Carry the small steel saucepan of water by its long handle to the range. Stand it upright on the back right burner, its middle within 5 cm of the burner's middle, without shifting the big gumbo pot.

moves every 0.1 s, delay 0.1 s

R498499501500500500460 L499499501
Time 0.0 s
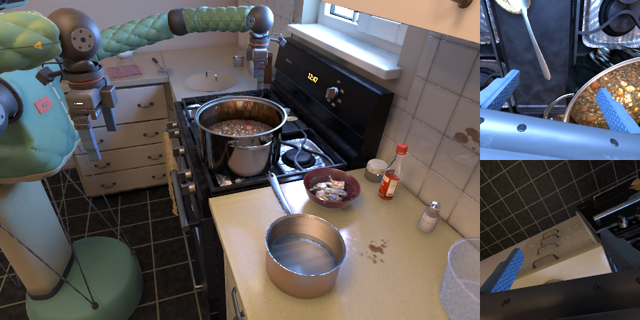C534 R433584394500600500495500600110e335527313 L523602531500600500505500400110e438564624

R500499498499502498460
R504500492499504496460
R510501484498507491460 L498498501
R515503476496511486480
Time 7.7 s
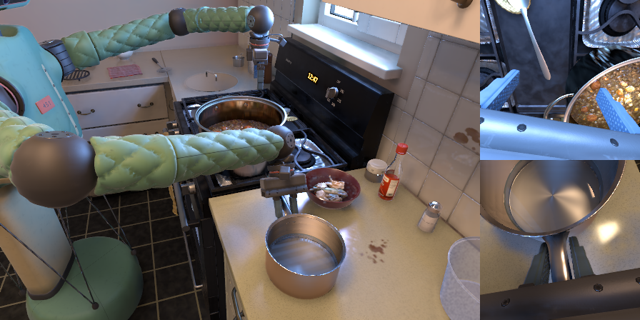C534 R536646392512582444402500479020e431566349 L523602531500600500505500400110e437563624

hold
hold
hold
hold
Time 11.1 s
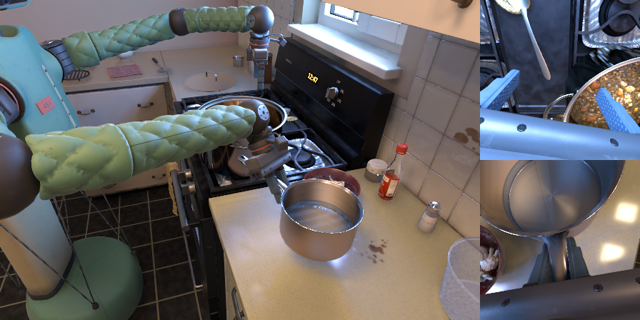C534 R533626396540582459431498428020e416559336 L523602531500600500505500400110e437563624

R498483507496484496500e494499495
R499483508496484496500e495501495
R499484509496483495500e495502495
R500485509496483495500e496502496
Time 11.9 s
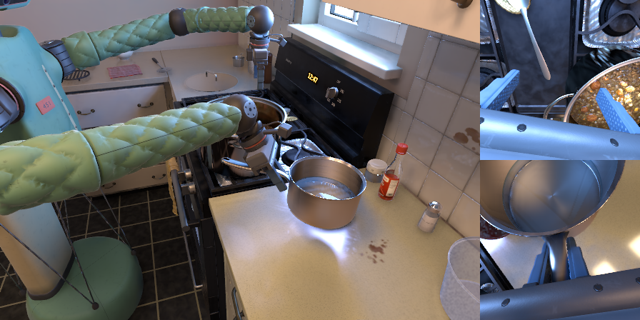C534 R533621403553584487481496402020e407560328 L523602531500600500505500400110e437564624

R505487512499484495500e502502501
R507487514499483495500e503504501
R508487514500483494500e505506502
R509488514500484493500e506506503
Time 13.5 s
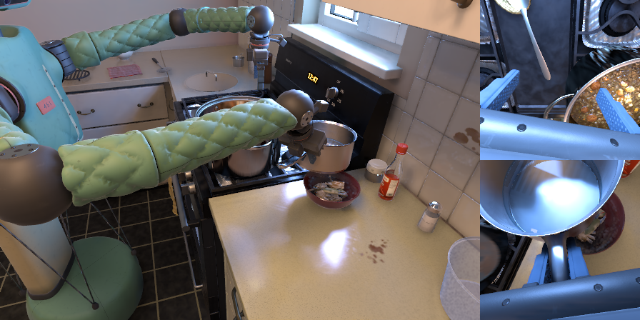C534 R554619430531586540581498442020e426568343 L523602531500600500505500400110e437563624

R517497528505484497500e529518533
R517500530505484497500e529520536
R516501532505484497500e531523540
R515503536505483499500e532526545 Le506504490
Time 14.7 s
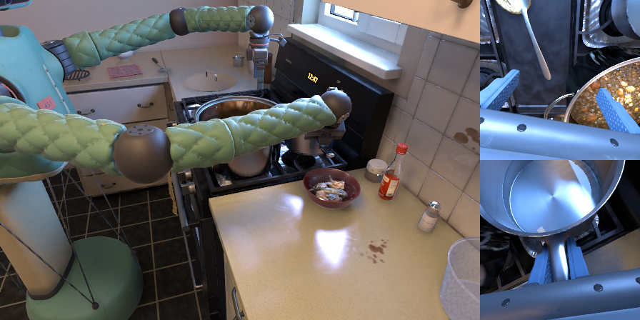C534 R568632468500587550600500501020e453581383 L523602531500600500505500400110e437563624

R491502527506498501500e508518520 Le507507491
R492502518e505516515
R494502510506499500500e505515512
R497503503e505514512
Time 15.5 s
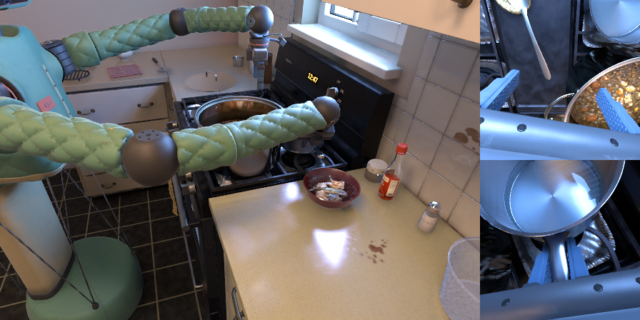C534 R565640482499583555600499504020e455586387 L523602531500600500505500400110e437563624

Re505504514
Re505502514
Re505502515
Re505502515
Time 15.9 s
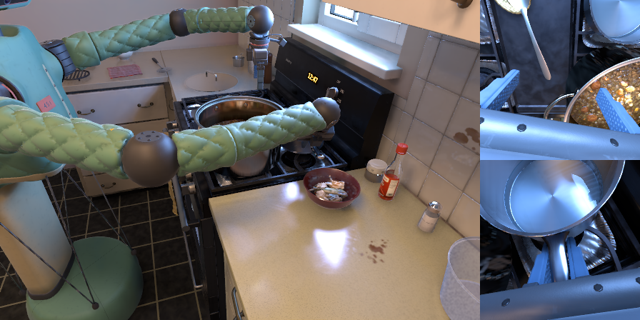C534 R565640482499583556600499503020e455587386 L523602531500600500505500400110e437564624

Re505502514
R498499501e506505515 Le505505493
R498506503503499501535e506506515 Le505505493
hold
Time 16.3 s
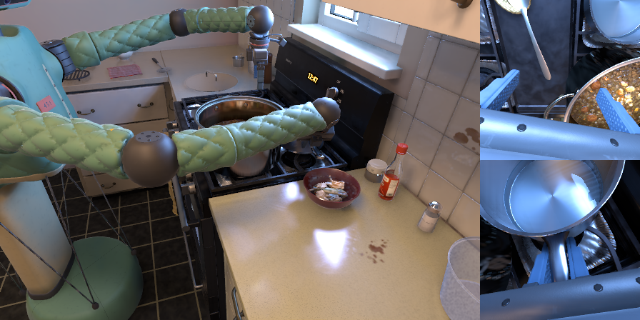C534 R564640482499583556600499503020e455587386 L523602531500600500505500400110e437564624

R498503501500500500500
hold
R499503500
R499499497
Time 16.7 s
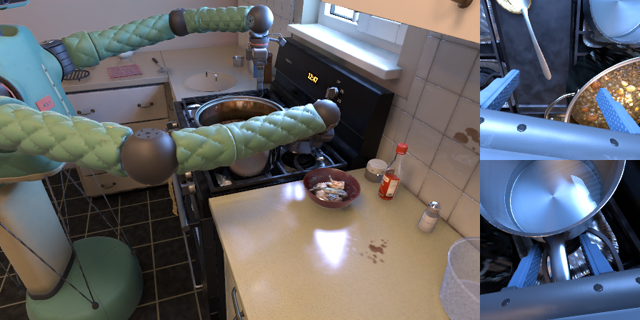C534 R564641483498582558600500504055e455586387 L523602531500600500505500400110e438564624

R499493493
R499482486
R498472480
R498464475
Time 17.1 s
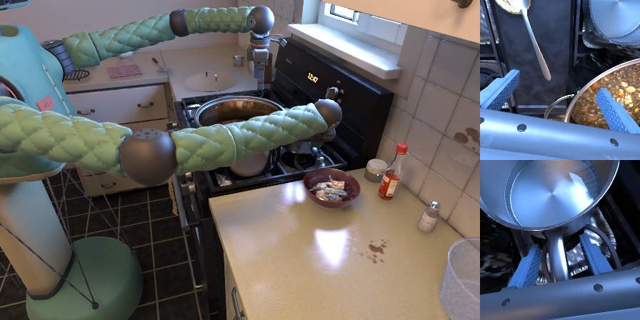C534 R565639480498582558600500504055e454585385 L523602531500600500505500400110e438564624

R499462473
R500462472
R501461472
R500465475e502488505
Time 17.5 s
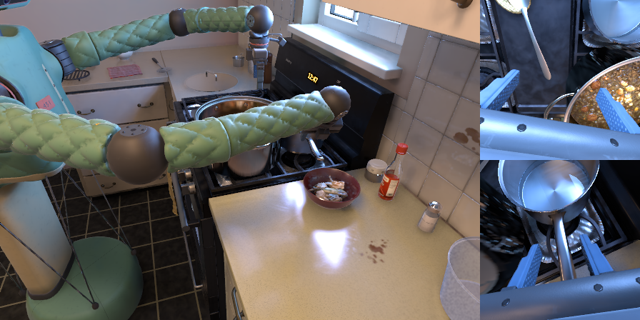C534 R565624468498581558600500504055e451579379 L523601531500600500505500400110e438564624

R499470479
R499477485
R499484490
R499491496
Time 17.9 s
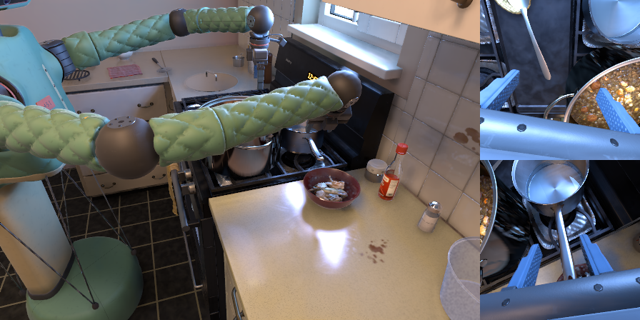C534 R565612459498581558600500504055e449573375 L523602531500600500505500400110e438564624

hold
hold
hold
hold
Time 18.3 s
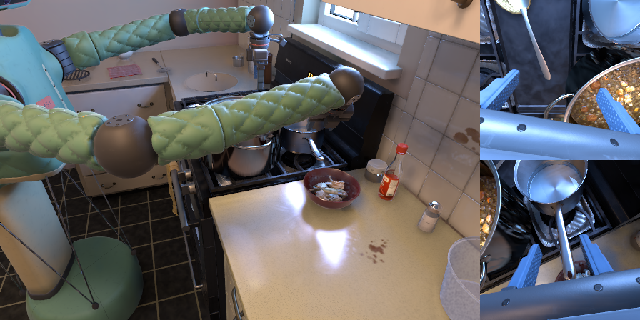C534 R565610458498581558600500504055e449572375 L523602531500600500505500400110e438564624

R498498500
hold
hold
hold
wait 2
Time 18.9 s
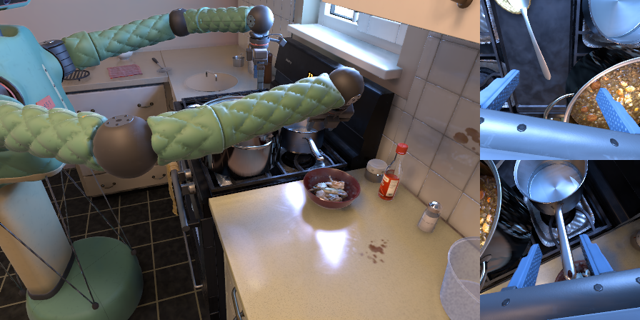C534 R565610458498581558600500504055e449572375 L523602531500600500505500400110e438564624

hold
hold
hold
hold
hold
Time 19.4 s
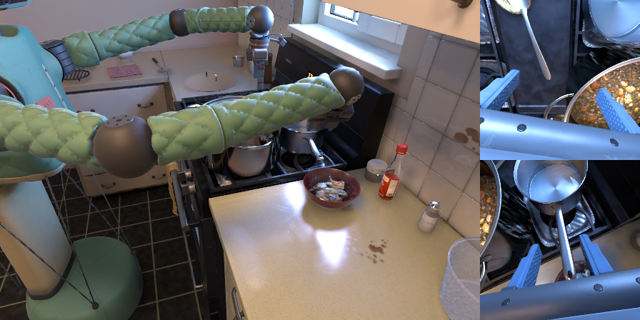C534 R565610458498581558600500504055e449572375 L523602531500600500505500400110e438564624

done
